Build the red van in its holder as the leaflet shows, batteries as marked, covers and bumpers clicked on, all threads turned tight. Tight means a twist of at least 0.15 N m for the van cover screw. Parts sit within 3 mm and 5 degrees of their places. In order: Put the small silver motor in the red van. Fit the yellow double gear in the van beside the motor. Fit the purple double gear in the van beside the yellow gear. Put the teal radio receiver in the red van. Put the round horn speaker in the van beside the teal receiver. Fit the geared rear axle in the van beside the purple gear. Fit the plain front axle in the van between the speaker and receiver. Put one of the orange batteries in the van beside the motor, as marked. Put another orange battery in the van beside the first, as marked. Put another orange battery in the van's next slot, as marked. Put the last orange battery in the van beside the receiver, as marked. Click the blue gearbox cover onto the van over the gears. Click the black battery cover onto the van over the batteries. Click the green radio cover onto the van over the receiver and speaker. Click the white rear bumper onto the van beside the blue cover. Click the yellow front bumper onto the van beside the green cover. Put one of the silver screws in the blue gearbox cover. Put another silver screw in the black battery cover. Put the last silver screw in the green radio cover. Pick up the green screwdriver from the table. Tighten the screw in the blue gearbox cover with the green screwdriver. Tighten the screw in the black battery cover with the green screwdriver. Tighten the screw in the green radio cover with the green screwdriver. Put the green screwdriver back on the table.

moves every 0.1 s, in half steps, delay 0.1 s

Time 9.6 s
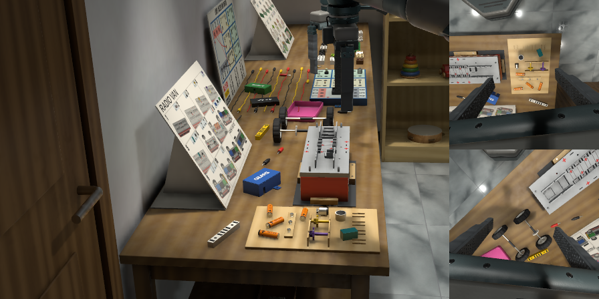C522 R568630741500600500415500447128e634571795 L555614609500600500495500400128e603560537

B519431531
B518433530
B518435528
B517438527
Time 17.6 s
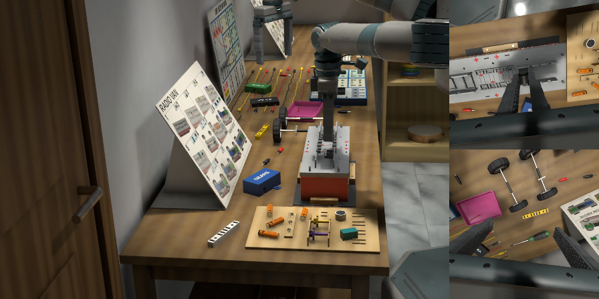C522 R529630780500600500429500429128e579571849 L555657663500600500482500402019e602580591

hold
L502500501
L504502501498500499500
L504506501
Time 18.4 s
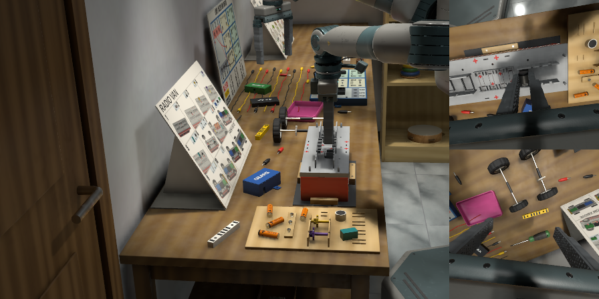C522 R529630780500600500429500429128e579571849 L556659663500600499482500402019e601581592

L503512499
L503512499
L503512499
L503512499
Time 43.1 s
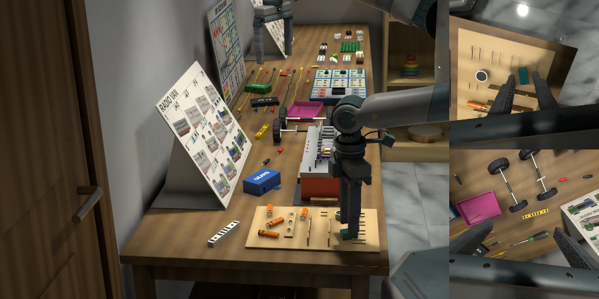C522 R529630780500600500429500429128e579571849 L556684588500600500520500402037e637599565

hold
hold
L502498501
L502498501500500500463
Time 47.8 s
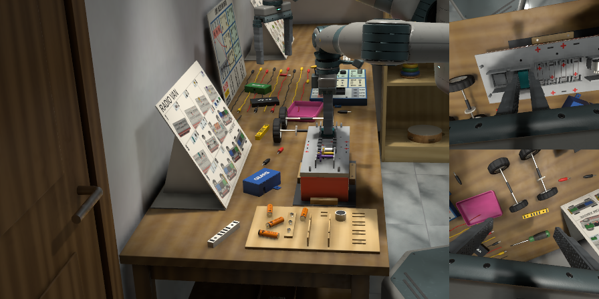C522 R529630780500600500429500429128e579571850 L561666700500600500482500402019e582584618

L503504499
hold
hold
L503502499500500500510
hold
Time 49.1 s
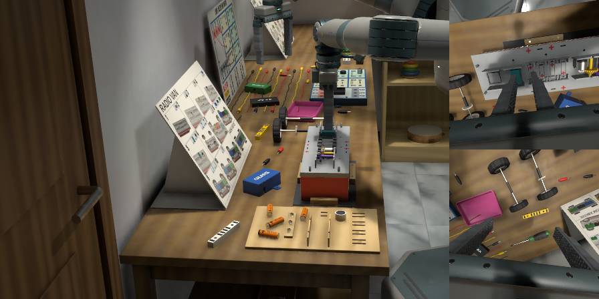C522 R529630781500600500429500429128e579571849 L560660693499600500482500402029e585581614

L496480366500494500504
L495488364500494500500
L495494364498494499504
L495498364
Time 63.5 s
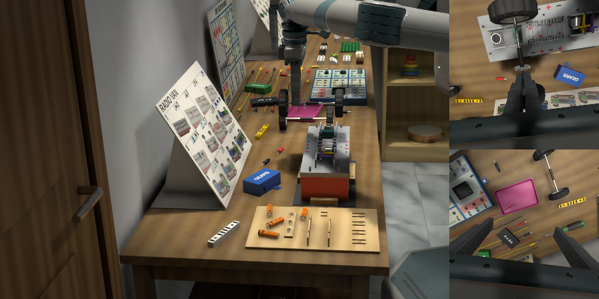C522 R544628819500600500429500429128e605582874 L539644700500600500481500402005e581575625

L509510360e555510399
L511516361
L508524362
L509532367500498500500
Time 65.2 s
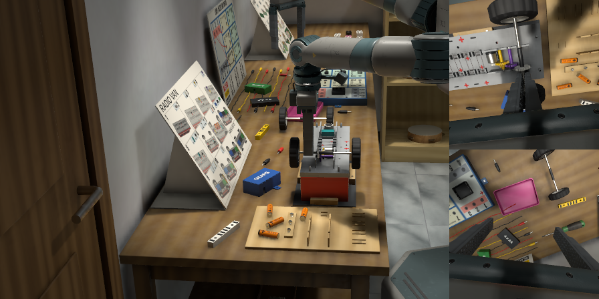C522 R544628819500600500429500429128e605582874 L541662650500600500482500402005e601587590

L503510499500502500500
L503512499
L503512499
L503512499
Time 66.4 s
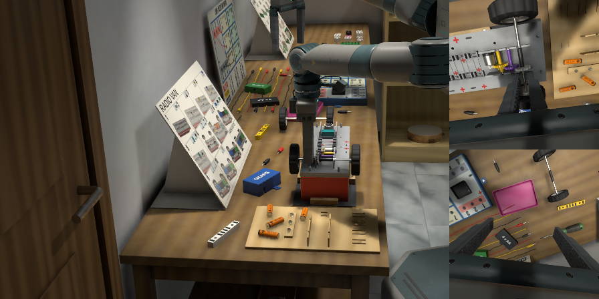C522 R544630816500600500433500426113e604582874 L541667650500600500481500402016e601590590

R503584399500456500460e444498462
R504588397500454500460e436504455 L503496499
R503592399500454500470e433512452 L505476498
R503596401499456502500 L510454491
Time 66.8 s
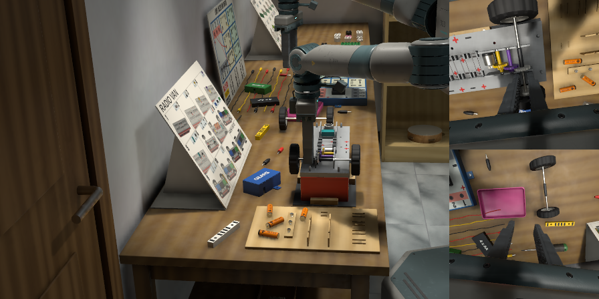C522 R544644800500600501453501412033e595582868 L541667650500600500481500402016e601590590

R504600410497460501500 L526432471
R504598425497466501500 L544422450e548462462
R504588450498478499500 L562422431e569464447
R503568474 L572424422e579470442
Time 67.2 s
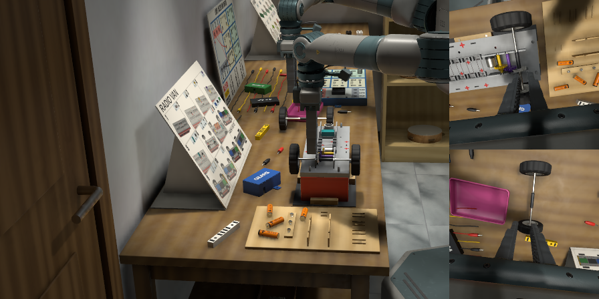C522 R544659786500600501474501403026e584586859 L543659648500600500481500402016e605586587

R502542490499496502500 L576432415e586480440
L579436414e589484444
L580440412e592488447
L580442410e595492450
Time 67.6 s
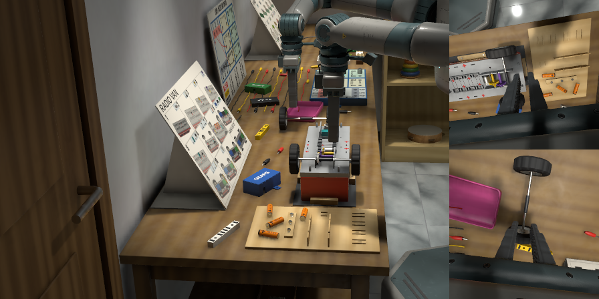C522 R544671781500600500481500402026e581590857 L556646632499600500481500402016e620581576

L580444410
L580446410
L580450410
L577452413
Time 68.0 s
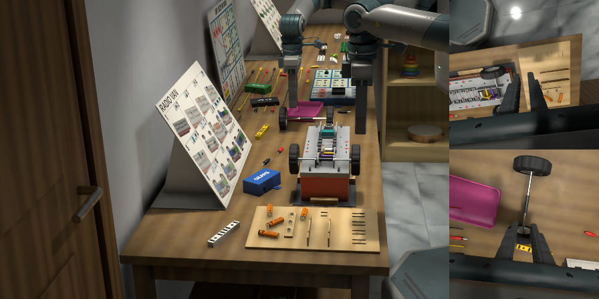C522 R544671781500600500481500402026e581590857 L568637619499600500481500402016e638580567

L568460427
L553468443
L531482467
L514490484
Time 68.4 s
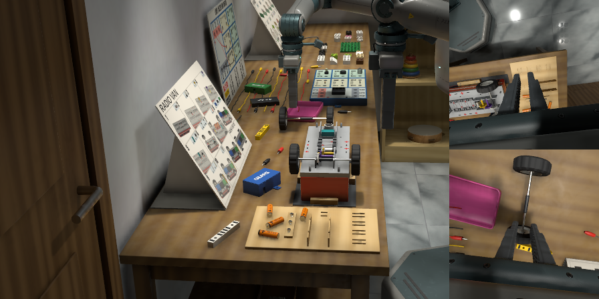C522 R544671781500600500481500402026e581590857 L581629603499600500481500402016e652582561

hold
hold
hold
hold
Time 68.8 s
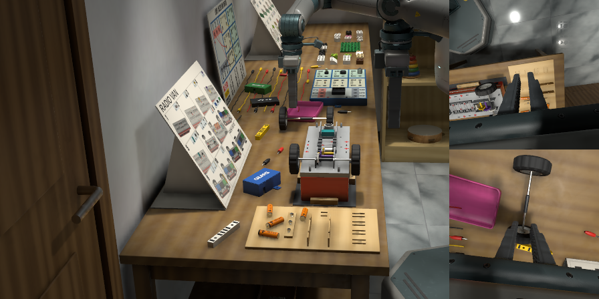C522 R544671781500600500481500402026e581590857 L582628601500600500481500402016e654583561

hold
R501498503 L501498503
R500500504 L502498505
hold
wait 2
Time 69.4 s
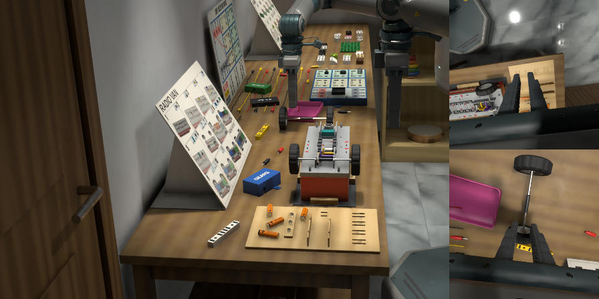C522 R544671781500600500481500402026e581590857 L583628602500600500481500402016e654583561

hold
R503514499
R504530500500498500500
R504546500498496499500
R503552499
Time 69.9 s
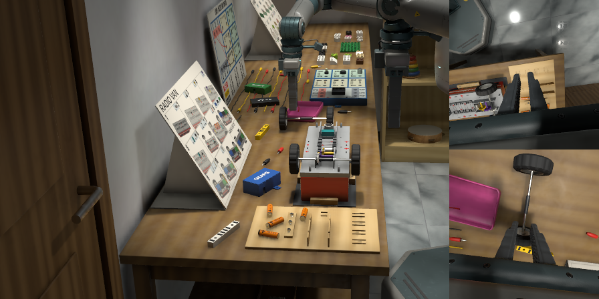C522 R544674781500600500482500402026e581591857 L583628602500600500481500402016e654583561

R503548499500498500500e489516490
R503538499
R502520501
hold
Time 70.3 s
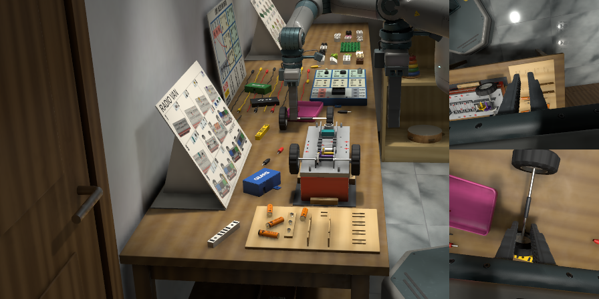C522 R544681781500600500483500401026e580595856 L582628602500600500481500402016e654582561

hold
hold
R502498501500500500474
hold
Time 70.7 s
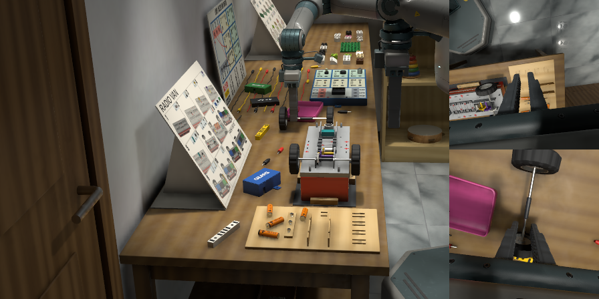C522 R544683781500600500483500401023e579595856 L583628602500600500481500402016e654582561

hold
hold
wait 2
R501474496
R502446488
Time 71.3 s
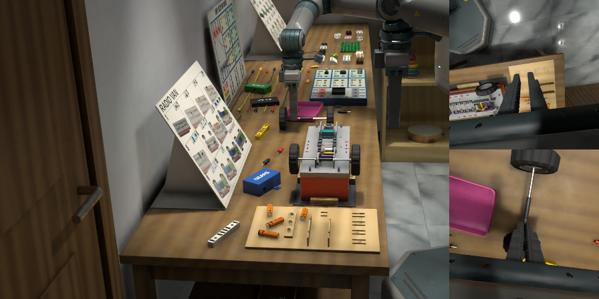C522 R544683781500600500483500401005e579595856 L583628602500600500481500402016e654582561

R505418463
R510406438
R512408411e453448436
R514416394e445446418
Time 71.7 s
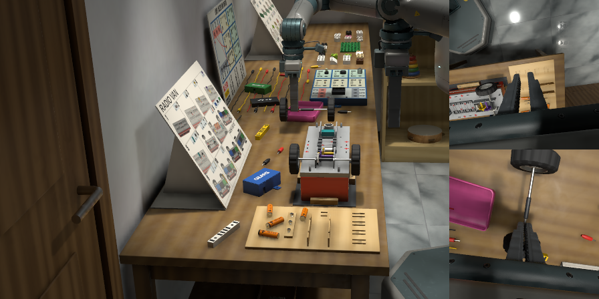C522 R545671776500600500483500401005e578590853 L583628602500600500481500402016e654582561

R513428383e441450406
R515438378e442456397
R517448374e445460390
R518456370e448466382
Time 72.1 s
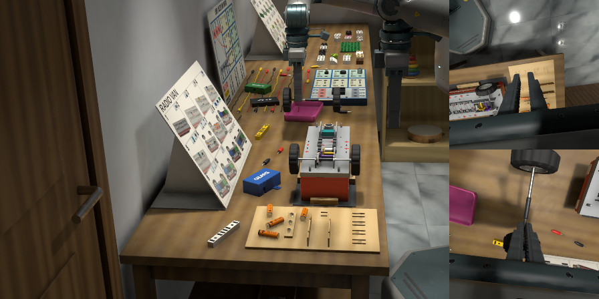C522 R546658757500600501483501401005e568581838 L582628602500600500481500402016e654582561

R517464368498502499500e452470376
R518472366
R518482366
R517496368
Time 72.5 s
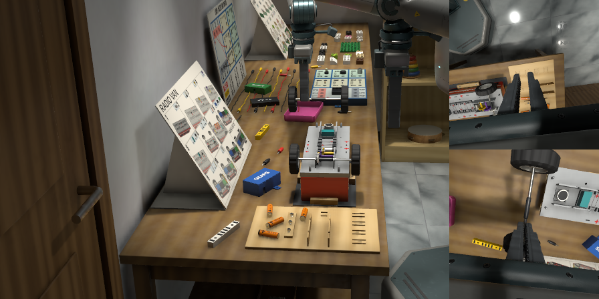C522 R549652734501600501482501402005e559575817 L583628601500600500481500402016e654582561

R517522380499500502500 L501498503
R513548402
R510562440e484532434
R503558474e490532471
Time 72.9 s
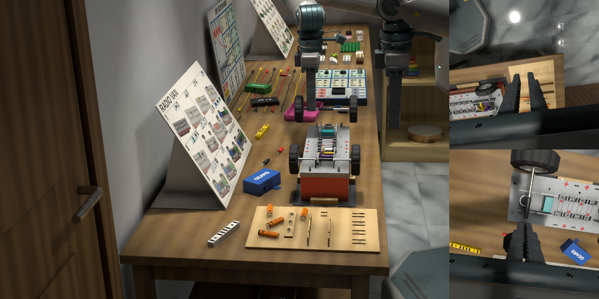C522 R551655712500600501482501402005e554576796 L583628601500600500481500402016e654582561

R501538496e495522492
hold
hold
hold
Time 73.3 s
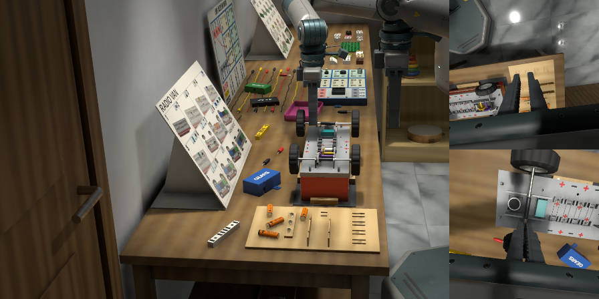C522 R551663709500600500482500402005e552580792 L582628602500600500481500402016e654582561

R502498501
R502502501
R504504501498502499500
R504508501
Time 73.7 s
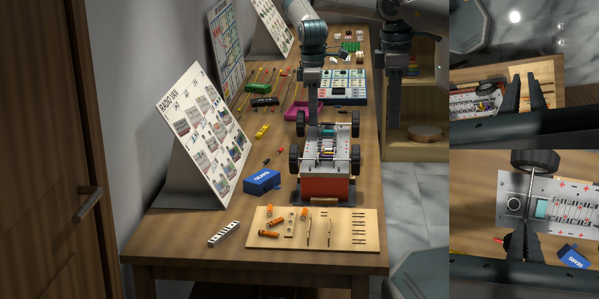C522 R552663708500600501482500402005e552580792 L582628601500600500481500402016e654582561

R504510501
R502512501
R502512501
R501510503
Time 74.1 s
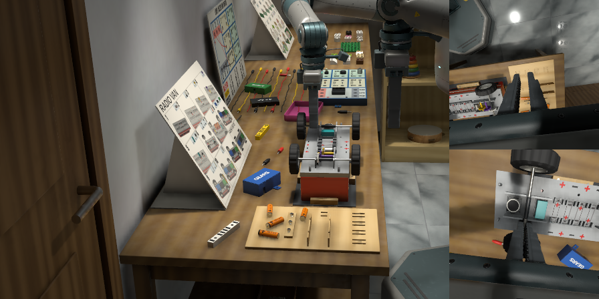C522 R552665708500600500481500402005e552581792 L582628601500600500481500402016e654582561

R501510503
R501506503
hold
R502504501500500500500
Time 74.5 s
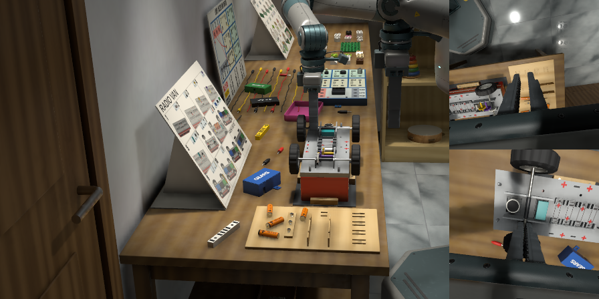C522 R552666708500600500481500402005e552582792 L583628601500600500481500402016e654582561

hold
hold
R501498503
hold
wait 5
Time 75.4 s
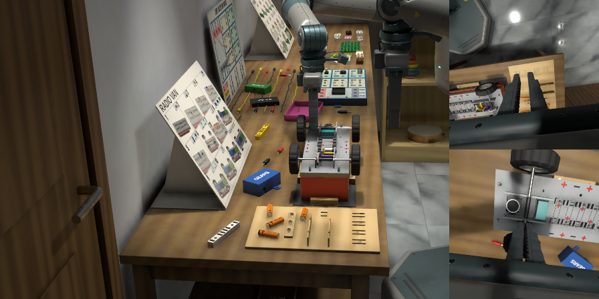C522 R552666708500600500481500402005e552582792 L582628601500600500481500402016e654582561

hold
R501498503500500500511 L479508509500512500500
L455520517500528500500
L424534525500546500500
L405544531499558502505
L393552535499566502500
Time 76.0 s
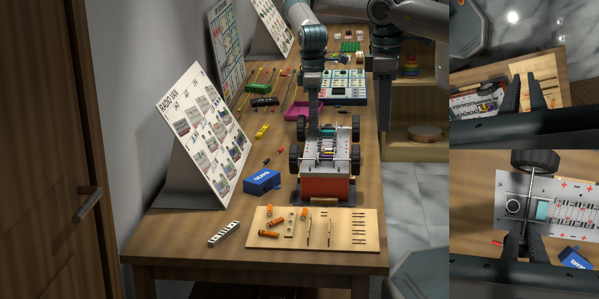C522 R552666708500600500481500402016e552582792 L576631603500600500468500405016e648582563

R504496501 L389554536499568502510e398508539
R503478503 L388556537499568502500e399510543
R504456508 L388556537499568502514e399516548
R500430530 L390558538499568502500e400522552
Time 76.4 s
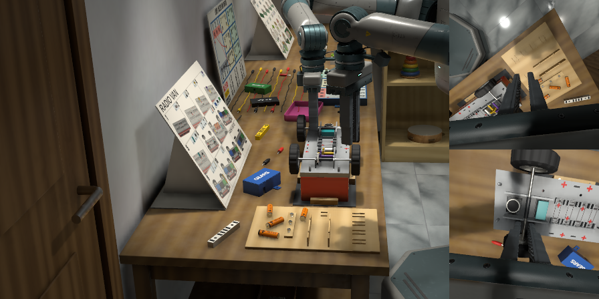C522 R552666708500600500481500402016e552582792 L557640609501600500434501425016e631584569

R501412554 L391560536499568504500e403528556
R499412583 L391562536499568504500e405530561
R500418603 L391564534499566504500e407532566
R499430613 L393568535499566502500e410536571
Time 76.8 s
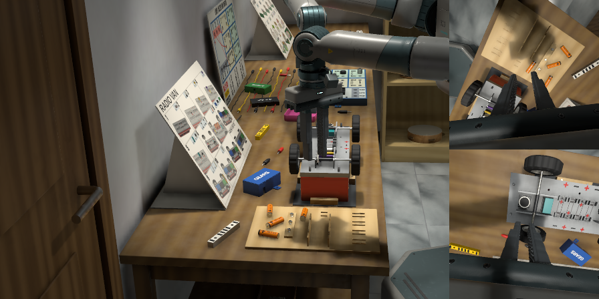C522 R552653716500600500481500402016e555574801 L538651615501600500410501457030e614587578

R499438619 L396572532499562502503e412538576
R499446623 L406578529499556504500
R498450625 L421580524500548504500
R500454628 L449574517500532504500
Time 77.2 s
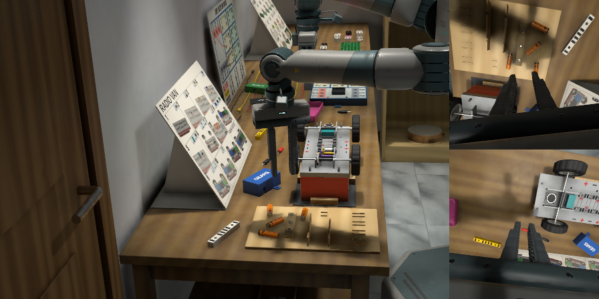C522 R551641736500600499482499402016e562570821 L520664621501600500400501493033e599594591

R500456628e558500607 L475560510
R500462628e562504604 L493538502499506502500
R500462628
R498468625
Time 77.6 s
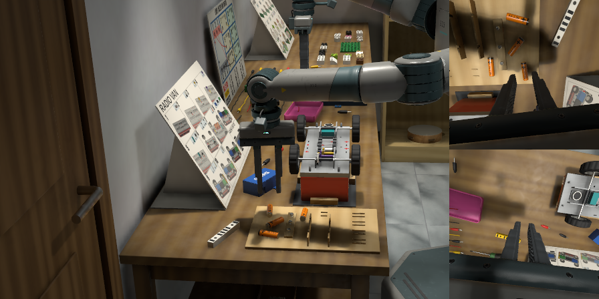C522 R551634758500600499482499402016e572570840 L513675623501600501400500507033e594600596

R500470621 L502500501499500502500
R500476604 L502498501
R500480581
R501488549
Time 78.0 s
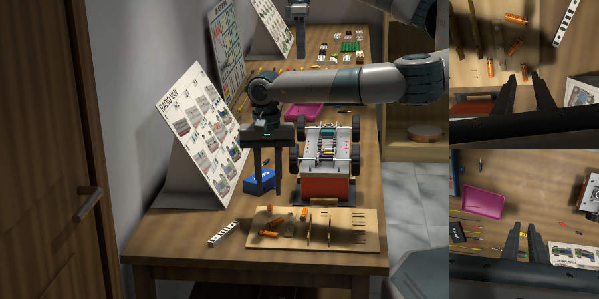C522 R550629778500600499481499402016e584573856 L513676623500600500400500508033e594600596

hold
hold
hold
hold
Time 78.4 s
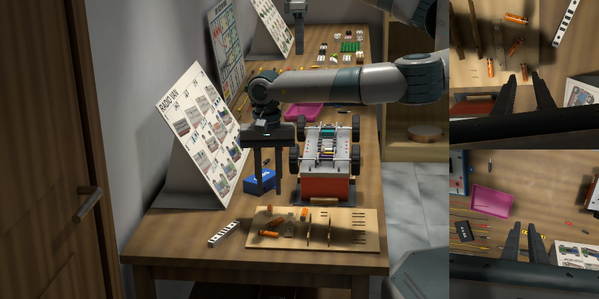C522 R550628785500600500482500402016e588575860 L513676623500600500400500508033e594600596

hold
hold
R503498499
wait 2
L502514501
R503498499 L501532503500502500500
L501552503
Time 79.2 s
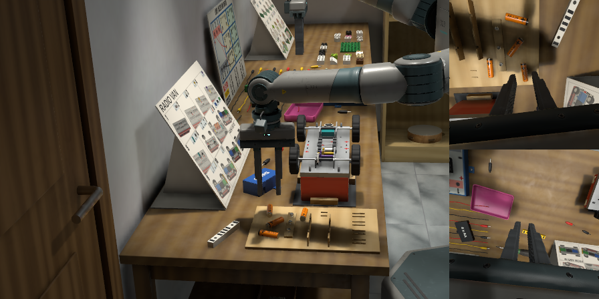C522 R550628785500600500481500402016e588575860 L513676623500600500400500508033e594600596

L501558503
L502550501
L502538501
L502520501
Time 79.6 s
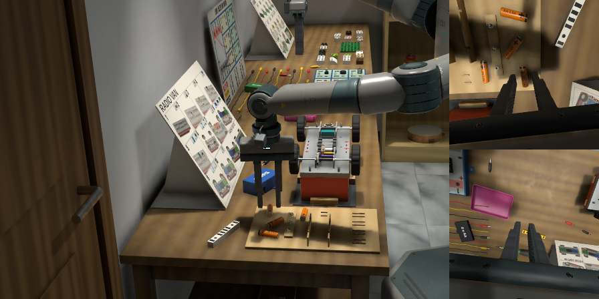C522 R550628785500600500481500402016e588575860 L513684624500600500400500508033e594606597

L502510501
hold
hold
L503498499500500500467
